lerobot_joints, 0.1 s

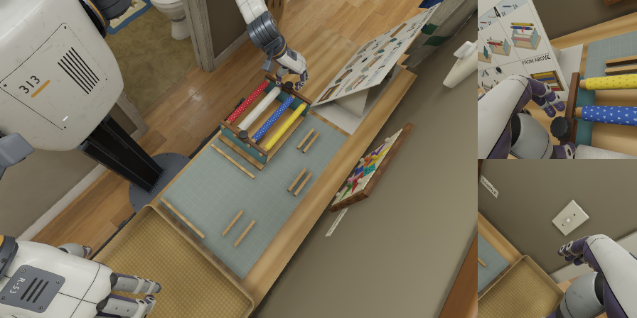R joints 102 63 -66 129 -98 98 -117, 445 -230 436, 0 0 -100, 100 0 0, 96, tips 15 -12 123, 21 106 124, 4 106 125, -13 107 122, -28 104 102. L joints 106 79 -131 114 42 -51 79, 499 425 138, 0 -1 -100, -93 -36 0, 43, tips 15 -18 124, 24 -76 125, 6 -76 126, -10 -40 66, -21 -39 59. Torso joints 817. Base. Camera 593 -128 802, -18 32 -93, 90 44 -2
{"right_j1.pos": 102.1, "right_j2.pos": 62.9, "right_j3.pos": -66.4, "right_j4.pos": 128.7, "right_j5.pos": -98.0, "right_j6.pos": 97.8, "right_j7.pos": -117.0, "right_grip.pos": 100, "right_thumb_x.pos": 15.0, "right_thumb_y.pos": -12.0, "right_thumb_z.pos": 123.1, "right_index_x.pos": 21.1, "right_index_y.pos": 105.6, "right_index_z.pos": 124.2, "right_middle_x.pos": 4.0, "right_middle_y.pos": 106.3, "right_middle_z.pos": 125.3, "right_ring_x.pos": -12.5, "right_ring_y.pos": 106.7, "right_ring_z.pos": 121.6, "right_little_x.pos": -28.1, "right_little_y.pos": 104.4, "right_little_z.pos": 102.2, "left_j1.pos": 105.9, "left_j2.pos": 79.3, "left_j3.pos": -130.9, "left_j4.pos": 114.3, "left_j5.pos": 41.6, "left_j6.pos": -51.0, "left_j7.pos": 79.1, "left_grip.pos": 45, "left_thumb_x.pos": 15.1, "left_thumb_y.pos": -17.7, "left_thumb_z.pos": 124.2, "left_index_x.pos": 24.1, "left_index_y.pos": -76.0, "left_index_z.pos": 125.4, "left_middle_x.pos": 5.7, "left_middle_y.pos": -76.2, "left_middle_z.pos": 125.7, "left_ring_x.pos": -9.5, "left_ring_y.pos": -40.1, "left_ring_z.pos": 65.8, "left_little_x.pos": -21.3, "left_little_y.pos": -38.9, "left_little_z.pos": 59.3, "t1.pos": 817.3, "forward.pos": 0.0, "left.pos": 0.0, "turn_left.pos": 0.0}

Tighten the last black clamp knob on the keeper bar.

{"right_j1.pos": 102.2, "right_j2.pos": 62.8, "right_j3.pos": -66.3, "right_j4.pos": 128.4, "right_j5.pos": -97.8, "right_j6.pos": 97.9, "right_j7.pos": -117.2, "right_grip.pos": 100, "right_thumb_x.pos": 14.9, "right_thumb_y.pos": -12.0, "right_thumb_z.pos": 123.1, "right_index_x.pos": 21.1, "right_index_y.pos": 105.6, "right_index_z.pos": 124.3, "right_middle_x.pos": 3.9, "right_middle_y.pos": 106.3, "right_middle_z.pos": 125.3, "right_ring_x.pos": -12.6, "right_ring_y.pos": 106.7, "right_ring_z.pos": 121.6, "right_little_x.pos": -28.1, "right_little_y.pos": 104.4, "right_little_z.pos": 102.2, "left_j1.pos": 104.2, "left_j2.pos": 69.7, "left_j3.pos": -129.8, "left_j4.pos": 113.4, "left_j5.pos": 44.7, "left_j6.pos": -71.3, "left_j7.pos": 109.0, "left_grip.pos": 45, "left_thumb_x.pos": 15.2, "left_thumb_y.pos": -17.7, "left_thumb_z.pos": 124.2, "left_index_x.pos": 24.1, "left_index_y.pos": -75.8, "left_index_z.pos": 125.4, "left_middle_x.pos": 5.7, "left_middle_y.pos": -76.1, "left_middle_z.pos": 125.7, "left_ring_x.pos": -9.6, "left_ring_y.pos": -40.1, "left_ring_z.pos": 65.9, "left_little_x.pos": -21.2, "left_little_y.pos": -38.9, "left_little_z.pos": 59.4, "t1.pos": 815.4, "forward.pos": -0.1, "left.pos": -0.1, "turn_left.pos": 0.0}
